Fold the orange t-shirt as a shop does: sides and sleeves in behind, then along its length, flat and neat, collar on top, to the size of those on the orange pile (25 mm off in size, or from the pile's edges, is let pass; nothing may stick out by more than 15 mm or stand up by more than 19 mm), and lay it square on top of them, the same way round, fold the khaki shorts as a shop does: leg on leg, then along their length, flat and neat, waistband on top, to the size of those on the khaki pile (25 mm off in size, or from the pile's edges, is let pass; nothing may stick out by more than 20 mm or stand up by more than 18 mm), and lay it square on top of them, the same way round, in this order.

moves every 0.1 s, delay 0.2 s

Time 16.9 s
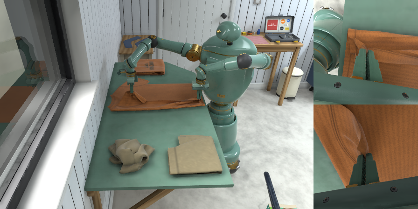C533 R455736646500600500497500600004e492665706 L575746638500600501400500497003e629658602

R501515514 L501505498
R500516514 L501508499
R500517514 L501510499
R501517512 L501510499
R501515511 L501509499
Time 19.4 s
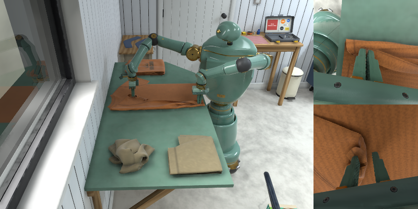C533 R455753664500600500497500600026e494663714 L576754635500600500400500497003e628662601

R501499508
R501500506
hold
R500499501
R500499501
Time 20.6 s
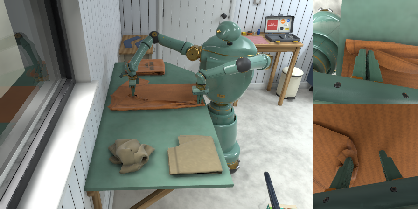C533 R455754670500600500497500600050e495660715 L576754635500600500400500497003e628662601

R501501512
R501500513
R501500515
R501500516
R502500517
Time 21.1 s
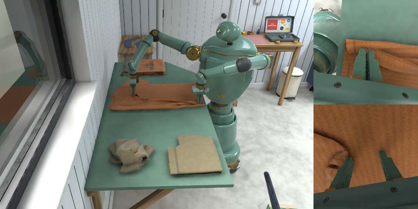C533 R455754677500600500497500600050e497657717 L576754635500600500400500497003e628662601

R502499518
R502499518
R501499518
R501500515
R501500511
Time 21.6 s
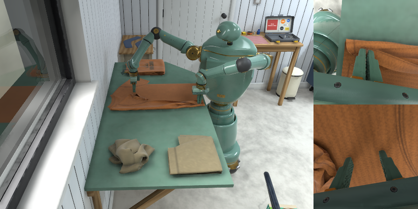C533 R455754686499600500497500600050e499654720 L576754635500600500400500497003e628662601

R501499506
hold
hold
hold
R501495496500495500500
R501490491500490500500
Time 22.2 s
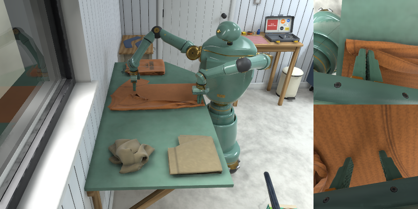C533 R456754690500600500497500600050e500652722 L576754635500600500400500497003e628662601

R501486488500488500500
R501486486500488500500
R501486484500488500500
R502487482500488499500
R502490482500489499500
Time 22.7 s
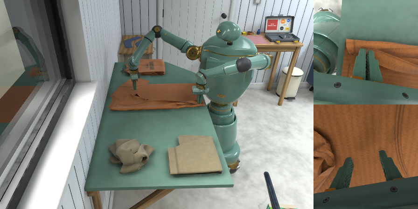C533 R456749685500600500481500598050e501651722 L576754635500600500400500497003e628662601

R502494482500489500500
R502497481500488500500
R502499481500487500500
R502499480500487500500
R502499478499487500500
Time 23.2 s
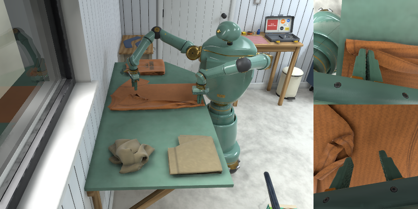C533 R457745675500600501459500591050e499653720 L576754635500600500400500497003e628662601

R503500477499487500500
R503500477500487500500
R503500477500486501500
R503500477500487501500
R503500478500487500500
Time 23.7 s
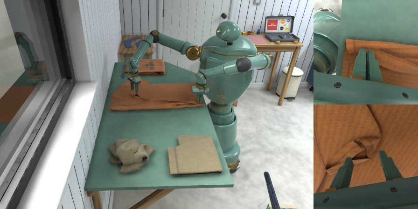C533 R458745663501600501438500578050e496660716 L576754635500600500400500497003e628662601

R503500480500487500500
R503501482499487500500
R503501484499487500500
R503507486500487500500
R503513487500488501500
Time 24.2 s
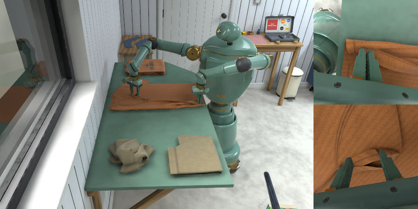C533 R460746651500600501420500560050e492671713 L576754635500600500400500497003e628662601

R503516490500489501500
R503515493500490500500
R502510496500494500500
hold
hold
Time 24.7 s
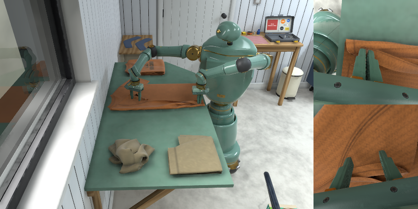C533 R461752645500600501409500541050e491686710 L576754635500600500400500497003e628662601

hold
hold
hold
R500500501
hold
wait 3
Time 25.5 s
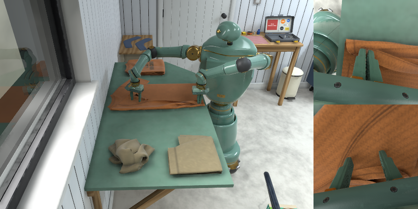C533 R461753645500600501408500539050e491687709 L576754635500600500400500497003e628662601

R501500500
R501501500
R500502500
R500502501
R500502501
R501503500
R501503500
R500503500
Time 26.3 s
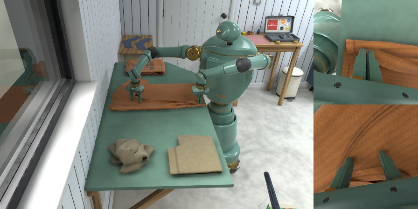C533 R461755645500600501408500539050e491687709 L576754635500600500400500497003e628662601

R500503500
R501502500
R501502500
R500503500
R500499500
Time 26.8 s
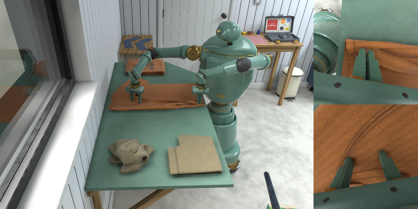C533 R461757645500600501408500539050e491689709 L576754635500600500400500497003e628662601

hold
hold
R501500501
hold
R500500500
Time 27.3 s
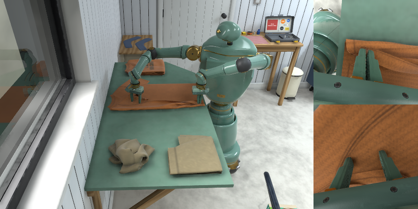C533 R461757645500600501408500539050e491689709 L576754635500600500400500497003e628662601

R500500500
R501499502
R502498505
R502498507
R503499509
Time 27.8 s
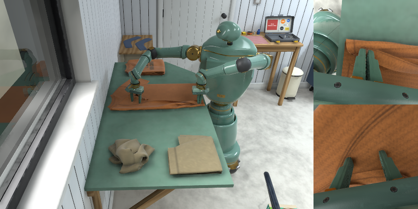C533 R461757645500600501408500539050e491688709 L576754635500600500400500497003e628662601

R503500511
R504499512
R504499513
R504500514
R504500515
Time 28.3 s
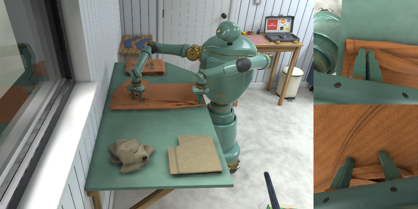C533 R463756650500600501408499539050e492677712 L576754635500600500400500497003e628662601

R505499515
R505499515
R505499515
R504500514
R504500515
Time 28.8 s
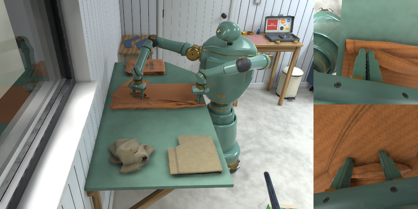C533 R465756658499600501408499539050e494665713 L576754635500600500400500497003e628662601

R505499516
R505499517
R505500517
R504500516
R504499515
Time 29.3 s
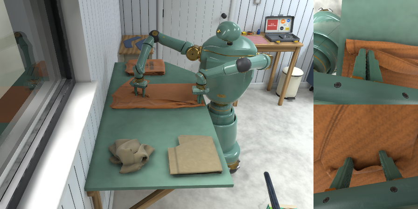C533 R467756665499600501408499539050e496657716 L576754635500600500400500497003e628662601

R504499514
R504500512
R503500510
R502499507
R501499503
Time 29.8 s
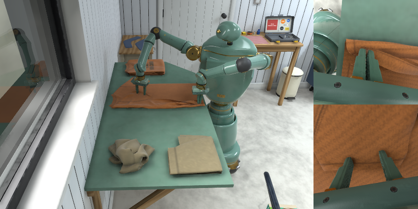C533 R469756674499600501408499540050e499653718 L576754635500600500400500497003e628662601

hold
hold
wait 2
R498488497499497499510
R496478494499494499520
R495482490499492500500
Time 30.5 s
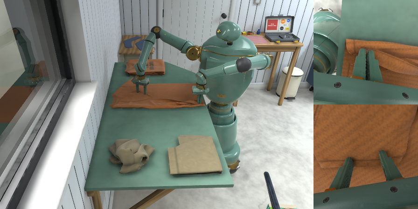C533 R469756676500600501408499539050e500652719 L576754635500600500400500497003e628662601

R493492485500492500510
R490497480500492500500
R489499476500492500510
R489499472500491500500
R488498468500491500510
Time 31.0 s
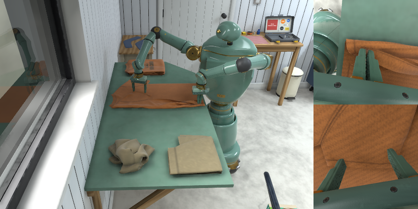C533 R466749669501600500404501526080e499653718 L576754635500600500400500497003e628662601

R487498466500492501500
R486499466500492501510
R487499468499492501500
R486501472499493501500e498582482
R486507473500492501500e503571471
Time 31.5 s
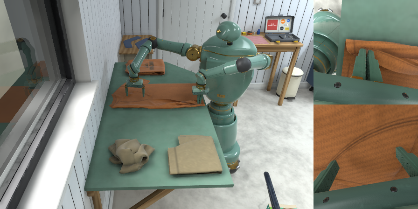C533 R460749653501600500401501512110e492672712 L576754635500600500400500497003e628662601

R490513473500492501500e504547465
R495509483500494502500
R499502494
hold
hold
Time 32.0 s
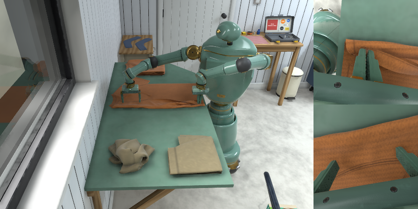C533 R454753639502600500400502497110e493702699 L576754635500600500400500497003e628662601

hold
hold
R500499500
hold
hold
hold
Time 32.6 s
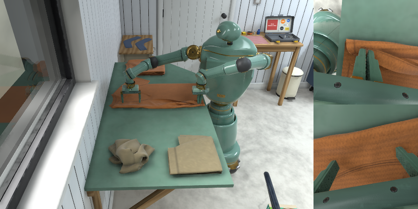C533 R453753638500600500400500496110e493702699 L576754635500600500400500497003e628662601

R501500500
R501501500
R501502500
R500502500
R500503500
R501503500
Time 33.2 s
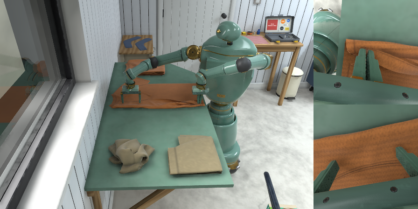C533 R454754638500600500400500496110e493703699 L576754635500600500400500497003e628662601

R501504501
R500504501
R500503500
R501503500
R501503500
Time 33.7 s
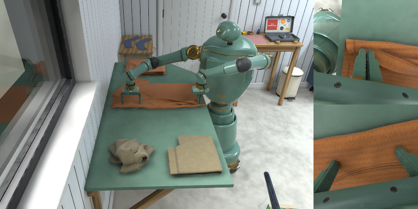C533 R454756638500600500400500496110e493704699 L576754635500600500400500497003e628662601

R501503500
R500502500
R500499501
hold
hold
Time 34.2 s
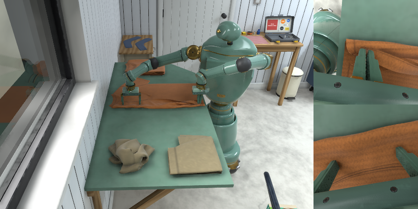C533 R454757638500600500400500496110e493704699 L576754635500600500400500497003e628662601

hold
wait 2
R500499497
R500499494
R500500493
R500500492
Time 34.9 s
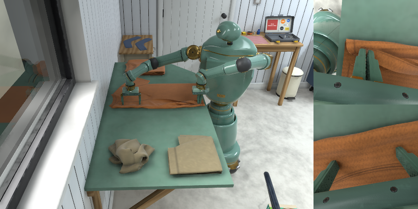C533 R454757638500600500400500496110e493704698 L576754635500600500400500497003e628662601

R500500490
R500499489
R500499489
R499499490
R500499490
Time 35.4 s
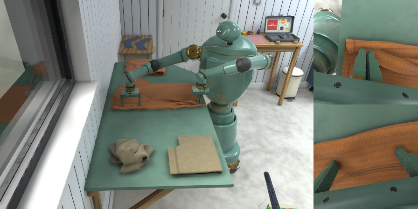C533 R453757632500600500400500496110e494707693 L576754635500600500400500497003e628662601

R500499491
R500500493
R500500495
hold
hold
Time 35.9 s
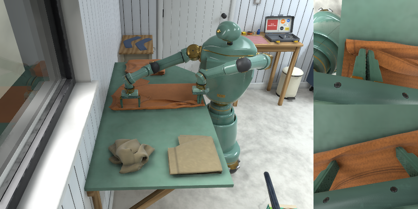C533 R453757628501600500400501496110e494708687 L576754635500600500400500497003e628662601

hold
R500496500500500500490
R501483501
R501469503500500500490
R502466508500500500487
R504470513500500500474
